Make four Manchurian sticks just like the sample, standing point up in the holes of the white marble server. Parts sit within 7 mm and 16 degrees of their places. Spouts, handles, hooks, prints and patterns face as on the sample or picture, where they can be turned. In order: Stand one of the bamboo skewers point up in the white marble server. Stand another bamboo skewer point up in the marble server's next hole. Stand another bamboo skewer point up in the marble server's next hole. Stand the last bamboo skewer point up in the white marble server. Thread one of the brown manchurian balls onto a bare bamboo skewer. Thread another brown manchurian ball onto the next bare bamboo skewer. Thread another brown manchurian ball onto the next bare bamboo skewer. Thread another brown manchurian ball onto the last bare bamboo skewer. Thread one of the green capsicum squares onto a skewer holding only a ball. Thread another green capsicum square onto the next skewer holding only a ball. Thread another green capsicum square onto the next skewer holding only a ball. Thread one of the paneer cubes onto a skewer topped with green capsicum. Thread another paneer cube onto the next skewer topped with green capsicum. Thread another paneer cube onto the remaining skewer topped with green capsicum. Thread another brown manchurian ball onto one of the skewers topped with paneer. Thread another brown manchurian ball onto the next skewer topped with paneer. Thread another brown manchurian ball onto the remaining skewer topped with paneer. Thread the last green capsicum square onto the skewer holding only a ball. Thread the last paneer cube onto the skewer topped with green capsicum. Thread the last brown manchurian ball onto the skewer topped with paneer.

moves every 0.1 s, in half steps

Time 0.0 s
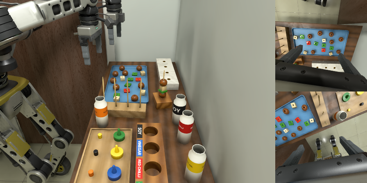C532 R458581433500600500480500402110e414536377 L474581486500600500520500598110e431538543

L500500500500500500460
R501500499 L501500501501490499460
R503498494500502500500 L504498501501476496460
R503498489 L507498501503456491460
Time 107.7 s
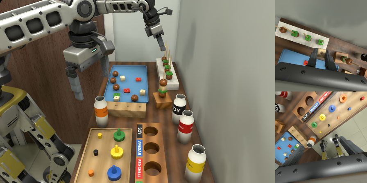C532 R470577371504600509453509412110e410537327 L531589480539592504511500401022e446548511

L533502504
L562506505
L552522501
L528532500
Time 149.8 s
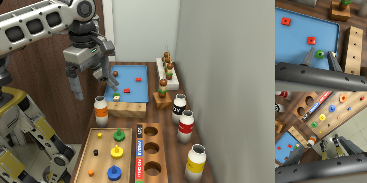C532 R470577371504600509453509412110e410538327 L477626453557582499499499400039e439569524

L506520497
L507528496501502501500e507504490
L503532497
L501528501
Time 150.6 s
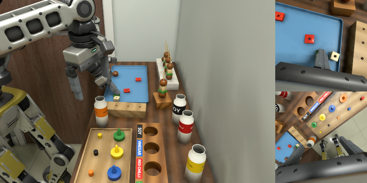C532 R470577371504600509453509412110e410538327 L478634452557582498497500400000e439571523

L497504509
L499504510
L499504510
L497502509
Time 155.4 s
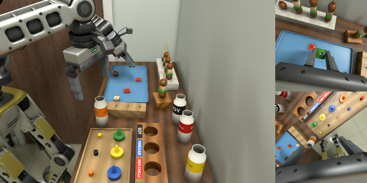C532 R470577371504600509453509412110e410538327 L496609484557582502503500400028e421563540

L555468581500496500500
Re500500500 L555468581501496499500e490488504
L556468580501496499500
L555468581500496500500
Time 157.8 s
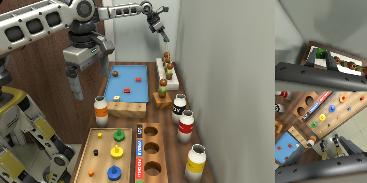C532 R469576371504600509453509412110e410538327 L543597536558581506511500401028e441560522

L497540503
L497548503
L496552501
L497554503
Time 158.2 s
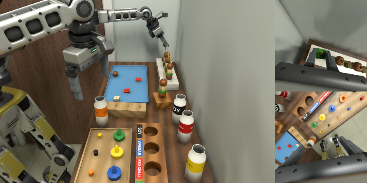C532 R469577371504600509453509412110e410538327 L543605536558581506511500401028e440563523

L497556503
L499556501
L499556501
L499556501
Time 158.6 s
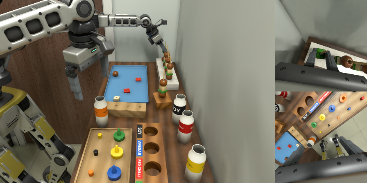C532 R469576371504600509453509412110e410538327 L542615537558581506511500401028e439567523

L499552501
L500536500
hold
hold
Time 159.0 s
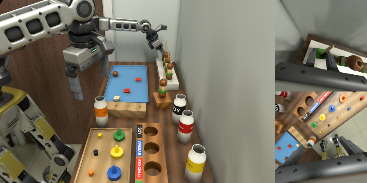C532 R469576371504600509453509412110e410538327 L543621537558581506511500401028e440570522

L499504499500500503510
L496502499500500503507
L480494497e478488529
L457490492e453480554
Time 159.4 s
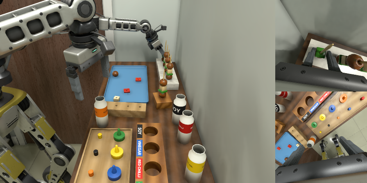C532 R470577371503600509453509412110e410538327 L541621536557582506511500401035e438569525

L440494470
L434500442
L438502420
L444504412
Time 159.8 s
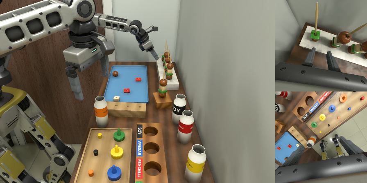C532 R470577371503600509453509412110e410538327 L527620525557582506511500401035e426566536

L446506409
L446508406
L446506406500504500500
L446506406500506500500
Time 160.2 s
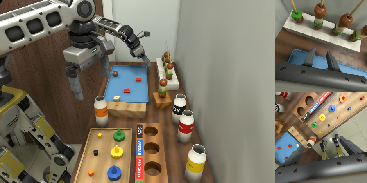C532 R470577371503600509453509412110e410538327 L515622505557582506510501400035e423566539

L448506407499510501500
L448506407499512501500e510496496
L448508407499514501500
L448506407500514500500
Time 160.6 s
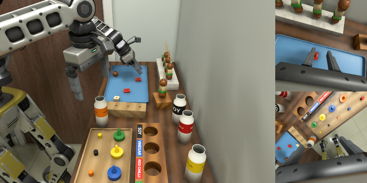C532 R470577371503600509453509412110e410538327 L504623485557582501501500400035e424566538

L446508409500514500500
L445508407500514500500
L446506409499514501500
L448506407499514501500
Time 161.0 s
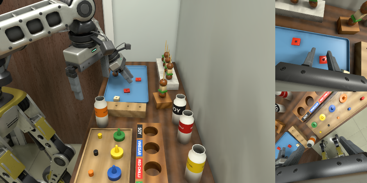C532 R470576371504600509453509412110e410538327 L492624465557582495491500400035e430568533

L448506407500514500500e543504458
L448506410500512500500e546504450
L455506423500512500500e539508454
L464506440500510500500e531508460
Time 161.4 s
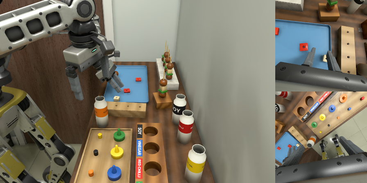C532 R470577371504600509453509412110e410538327 L481625446557582489481500402035e440569522

L480502466
L493500487
hold
hold
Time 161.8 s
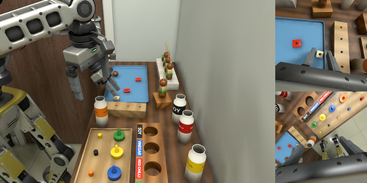C532 R470577371504600509453509412110e410538327 L478626441557582488479500402035e442570519

L501510501500502500500
L501518501
L501524501500502500500
L500528500
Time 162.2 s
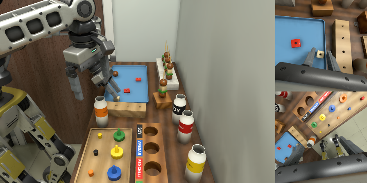C532 R470577371504600509453509412110e410538327 L478629441556582487478500402035e442571519

L500526500
L500518500
hold
L500502500
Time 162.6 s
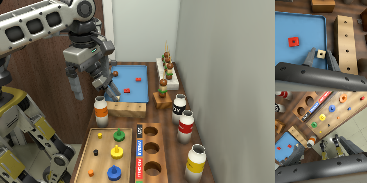C532 R470577371504600509453509412110e410538327 L478633442556582487478500402035e442574519

hold
hold
L500500500500500500485
hold
hold
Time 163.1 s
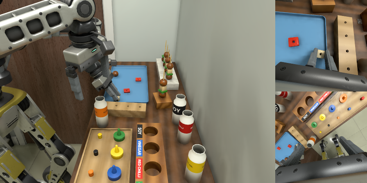C532 R470577371504600509453509412110e410538327 L478633441556582487478500402023e442574519

hold
L500486500500500500496
L500462500
L509440511
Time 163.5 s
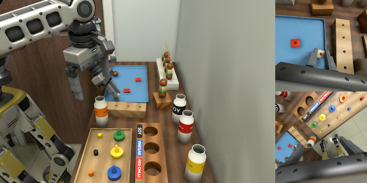C532 R470577371503600509453509412110e410538327 L478628442556582487478500402022e442572519

L520428531
L533430552
L545442569
L553456577e455476549
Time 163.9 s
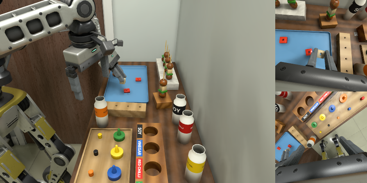C532 R470577371504600509453509412110e410538327 L486614454556582487478500402022e435565528

L556464583e455482543
L556466583500498500500e458490535
L555468584500496500500e464492526
L555468584500492500500e473492519
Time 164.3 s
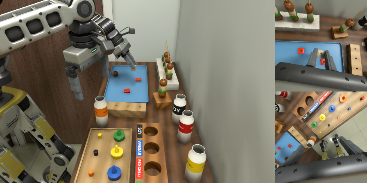C532 R470577371503600509453509412110e410538327 L499606472556582488480500402022e426562536

L558468584500488500500e482492513
L558468584501486499500
L556468585501486499500
L555468584500486500500
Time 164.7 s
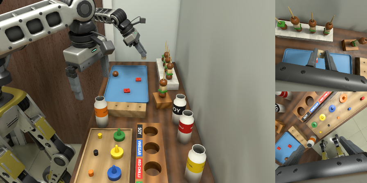C532 R470577371504600509453509412110e410538327 L511599491557582494490500401022e423561538

L556468583500486500500
L556468583501486499500
L556468583501486499500
L556468583500486500500
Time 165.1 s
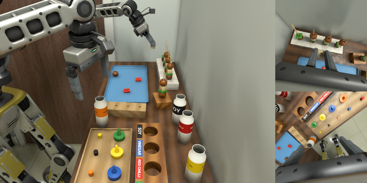C532 R470577371504600509453509412110e410538327 L524592509557582500500499400022e426560537

L555468584500484500500
L551470577501486499500
L543474564501488499500
L530484543501492499500
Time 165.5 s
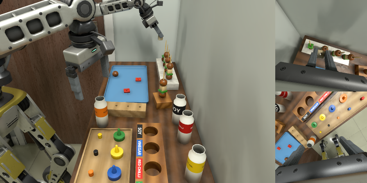C532 R470577371504600509453509412110e410538327 L534586525557582505510499400022e432558531

L514492520
L503498506
hold
hold
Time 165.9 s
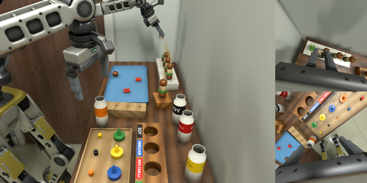C532 R470577371504600509453509412110e410538327 L535586526557582506510500401022e433557530

L522500527
L542502552
L540514550
L529528536
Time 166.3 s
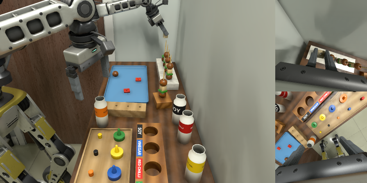C532 R470577371504600509453509412110e410538327 L542588535557582505510499401022e440557523

L514530520
L504528507
L500528500
L499528499
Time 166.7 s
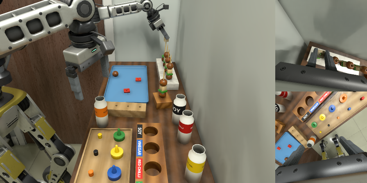C532 R469576371504600509453509412110e410538327 L543594536558581506510500401022e441559521

L497534500
L497546503
L497552503
L497554500
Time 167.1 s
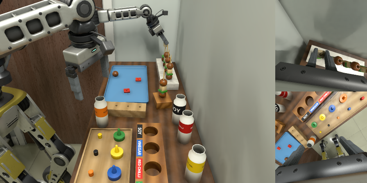C532 R469577371504600509453509412110e410538327 L543602536558581506510500401022e440563523

L499556501
L499558501500500503500
L499558501
L500554500
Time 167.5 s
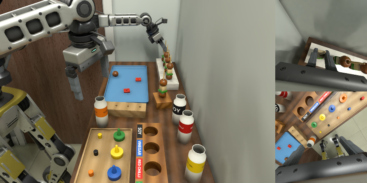C532 R469577371504600509453509412110e410538327 L543613537558582506510500401022e440567523

L500536500
hold
L497506500
hold
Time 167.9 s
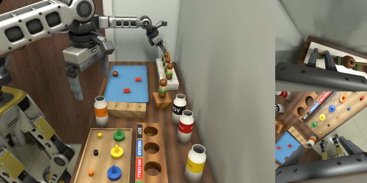C532 R469577371504600509453509412110e410538327 L543616537558581506510500401022e440569523

hold
L500504500500500503523
L496500499
L479496499e478486529
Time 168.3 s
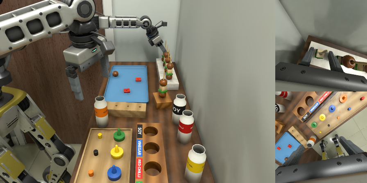C532 R470577371503600509453509412110e410538327 L542616536557582506510500401045e440568523

L457492495500498500500e450484554
L436496485500494500500
L423502476500488500500
L416508466499484501500
